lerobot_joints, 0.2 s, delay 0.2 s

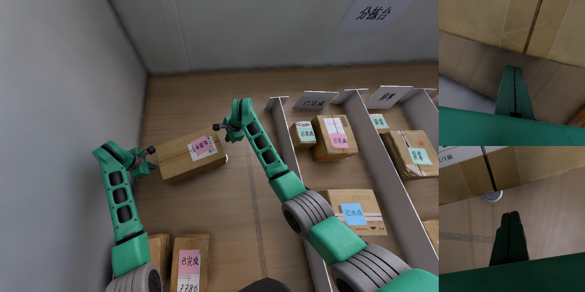R joints 0 1 40 53 154 114 55, 517 -186 106, 1 21 -98, 100 -4 0, 0. L joints 0 7 35 50 154 115 51, 534 181 107, -1 -21 -98, -100 4 0, 0. Torso joints 382. Base. Camera 251 -23 829, 33 -15 -93, -41 -91 0
{"right_j1.pos": 0.0, "right_j2.pos": 0.8, "right_j3.pos": 39.9, "right_j4.pos": 53.2, "right_j5.pos": 154.3, "right_j6.pos": 114.3, "right_j7.pos": 55.3, "right_grip.pos": 0, "left_j1.pos": -0.4, "left_j2.pos": 7.4, "left_j3.pos": 35.5, "left_j4.pos": 50.2, "left_j5.pos": 154.1, "left_j6.pos": 114.6, "left_j7.pos": 50.8, "left_grip.pos": 0, "t1.pos": 381.8, "forward.pos": 0.0, "left.pos": 0.0, "turn_left.pos": 0.0}

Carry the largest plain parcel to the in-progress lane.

{"right_j1.pos": -3.6, "right_j2.pos": 2.3, "right_j3.pos": 38.8, "right_j4.pos": 52.8, "right_j5.pos": 154.8, "right_j6.pos": 113.5, "right_j7.pos": 59.8, "right_grip.pos": 0, "left_j1.pos": -3.1, "left_j2.pos": 7.5, "left_j3.pos": 35.0, "left_j4.pos": 50.7, "left_j5.pos": 154.5, "left_j6.pos": 113.9, "left_j7.pos": 53.8, "left_grip.pos": 0, "t1.pos": 381.8, "forward.pos": 0.1, "left.pos": -0.1, "turn_left.pos": 0.0}
